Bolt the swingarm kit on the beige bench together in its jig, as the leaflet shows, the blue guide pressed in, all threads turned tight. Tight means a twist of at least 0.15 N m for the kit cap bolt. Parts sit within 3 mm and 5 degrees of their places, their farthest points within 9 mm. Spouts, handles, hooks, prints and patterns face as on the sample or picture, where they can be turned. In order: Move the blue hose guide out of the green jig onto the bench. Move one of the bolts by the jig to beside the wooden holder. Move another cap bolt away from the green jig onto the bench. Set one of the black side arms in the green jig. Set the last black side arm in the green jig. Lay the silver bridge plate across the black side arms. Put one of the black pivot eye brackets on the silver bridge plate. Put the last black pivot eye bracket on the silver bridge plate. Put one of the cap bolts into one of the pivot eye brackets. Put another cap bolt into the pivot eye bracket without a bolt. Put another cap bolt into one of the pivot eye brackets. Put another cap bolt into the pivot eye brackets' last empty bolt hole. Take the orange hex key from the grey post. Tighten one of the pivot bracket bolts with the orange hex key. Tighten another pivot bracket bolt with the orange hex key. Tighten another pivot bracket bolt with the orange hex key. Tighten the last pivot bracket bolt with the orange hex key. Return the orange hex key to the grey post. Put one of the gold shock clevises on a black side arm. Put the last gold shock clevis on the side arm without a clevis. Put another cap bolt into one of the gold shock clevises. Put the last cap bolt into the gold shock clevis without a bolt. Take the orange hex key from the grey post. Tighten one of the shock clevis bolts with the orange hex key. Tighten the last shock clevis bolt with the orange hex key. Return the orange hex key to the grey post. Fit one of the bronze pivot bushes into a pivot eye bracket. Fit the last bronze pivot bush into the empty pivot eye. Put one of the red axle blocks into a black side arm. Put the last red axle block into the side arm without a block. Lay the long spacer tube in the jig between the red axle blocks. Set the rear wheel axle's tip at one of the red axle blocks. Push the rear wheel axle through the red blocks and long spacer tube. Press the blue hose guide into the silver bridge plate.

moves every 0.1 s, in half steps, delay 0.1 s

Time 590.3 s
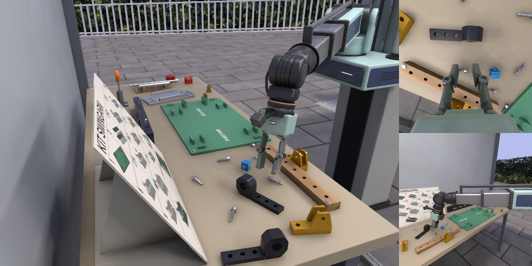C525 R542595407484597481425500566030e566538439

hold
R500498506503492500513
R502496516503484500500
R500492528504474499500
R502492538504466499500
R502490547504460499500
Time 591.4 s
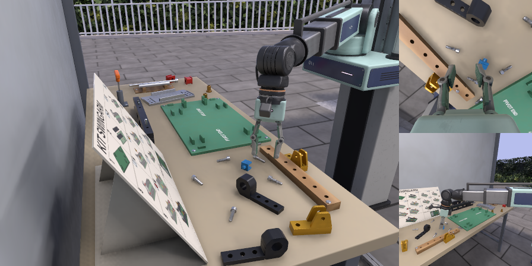C525 R543592421494598480404499527043e562534451

R503492554501454499500
R503492554501454499500
R502492555499454499500
R503492557499454499500
R502492558499454499500
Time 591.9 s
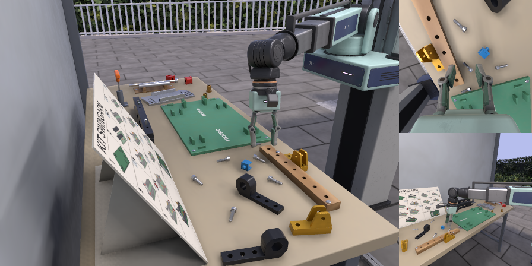C525 R544590432501598480400500496043e560533462

R505494558499454499500
R502496561496454499500
R503498565496456499500
R502504569496462499500
R503512568497468500500
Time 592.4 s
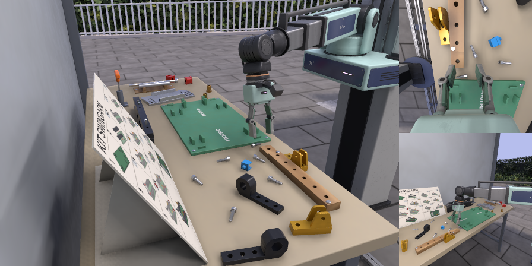C525 R545589446510597479408500460043e557532474

R502524549497480500500
R502528530
R500522511
hold
hold
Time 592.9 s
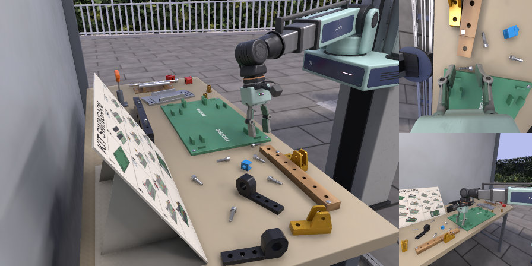C525 R545593455512597478414500449043e557536483

hold
R501514499500494500500
R503528497500490500500
R501542496
R501546499
R500540500
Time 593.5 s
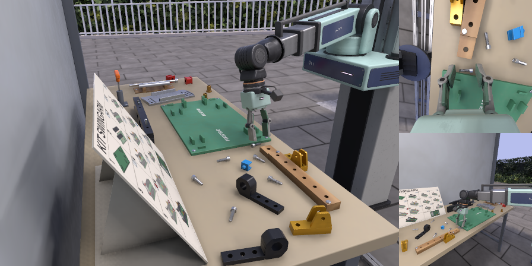C525 R545597454513597479416500446043e557539482

R500532500
R500518500
hold
hold
hold
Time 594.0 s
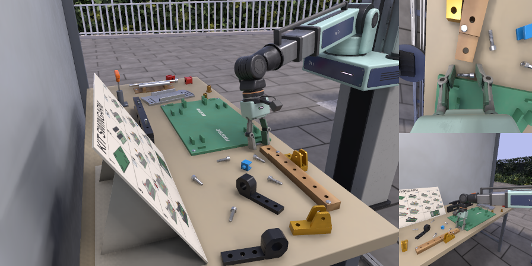C525 R545603454513597479416500446043e557544482

R500500500500500500460
R500500500500500500460
R500500500500500500460
R500500500500500500460
R500500500500500500474
hold
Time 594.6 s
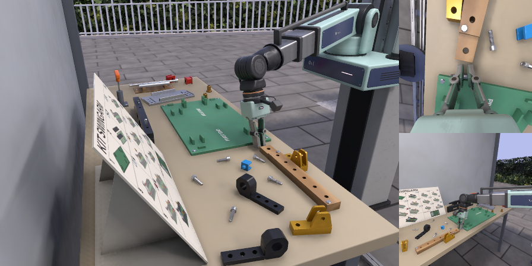C525 R545603454513597479416500446007e557544482

R500498500
R499480499
R496464496503504500500
R483456489503516500500
R470462479504530501500
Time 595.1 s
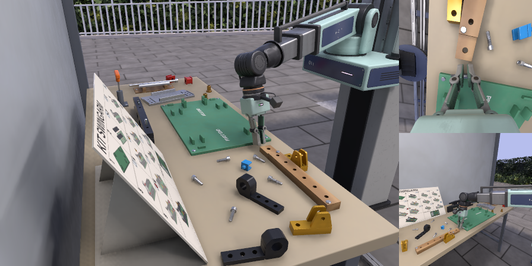C525 R545599454513597480415500447007e556542482

R459474473504540501500
R454482469504544501500
R453486468504546501500
R453490468504546501500
R453492468503546503500
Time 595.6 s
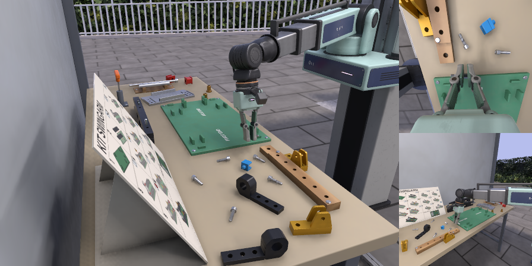C525 R536594448506598480403501475007e552537477

R452496466501546501500
R452496466500546503500
R450498465500548503500
R450498465500548503500
R450500465499546501500
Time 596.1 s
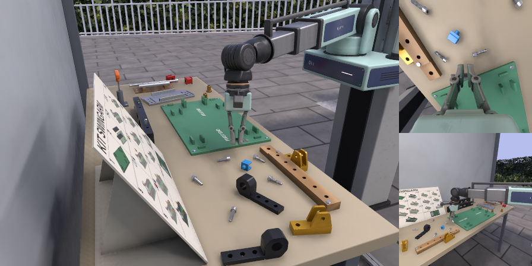C525 R525593441498598480400499510007e546536469

R449502464499546501500
R447504465497546503500
R446506464497546503500
R445508462496546501500
R440512458494546503500
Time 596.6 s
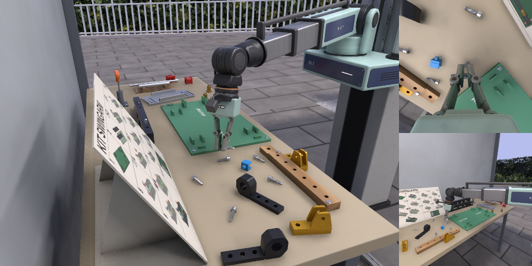C525 R514594433490598481410499543007e539536462

R436518457494544503500
R442528459496532501500
R452536466497520500500
R472540480
R486536492499504501500
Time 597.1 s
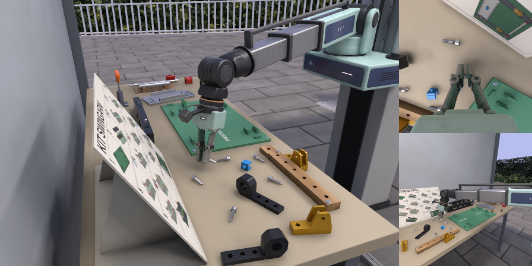C525 R502599425484597482424500565007e530541453

R497522500
hold
hold
hold
R500500500501500499523
hold
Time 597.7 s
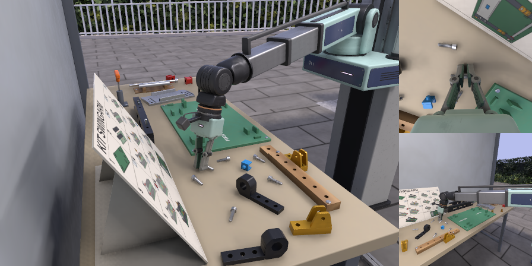C525 R501603424483597481424499566007e529545452

hold
hold
R500498500
R500490500
R500478500
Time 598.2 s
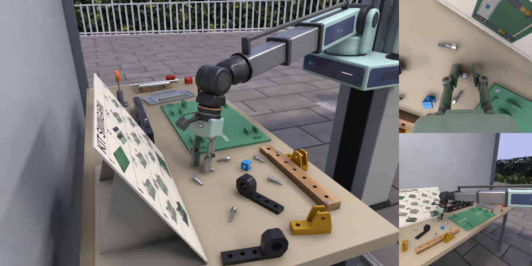C525 R501603424484597482424500566030e528545451

R500466500
R500460500
R500464500
R500472500
R500484500
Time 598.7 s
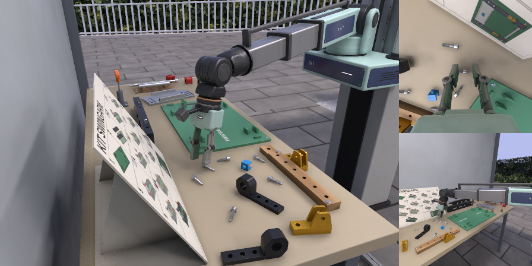C525 R501597424484597482424500566030e528539452

hold
hold
hold
R490494513501494501518
R478488528504486501500
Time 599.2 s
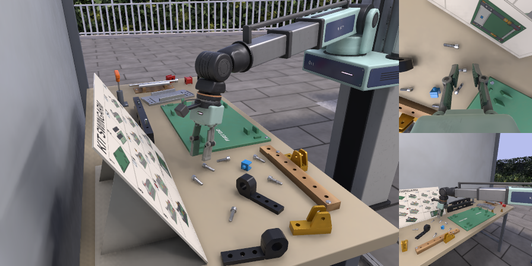C525 R501595425484597482424499565030e528537452

R459480553508474500500
R447474571511466500500
R436470585513460498500
R432468593513456498500
R429468595513456498500
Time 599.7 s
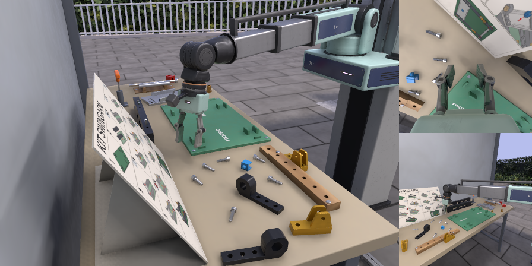C525 R491590438487598485412496547048e520533460

R429468598514454500500
R427470600514454497500
R426470601514454497500
R423470601513456496500
R423472604511456497500
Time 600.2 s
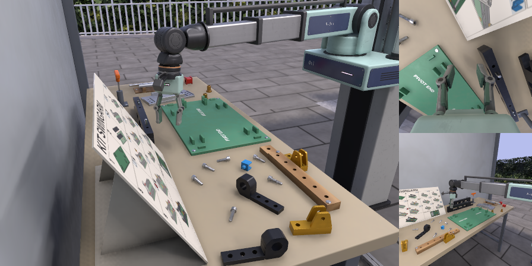C525 R475583459493599492401495514048e502527475

R422476605511456497500
R420480607510456496500
R419484608510458496500
R420490607508462494500
R427506600507472496500
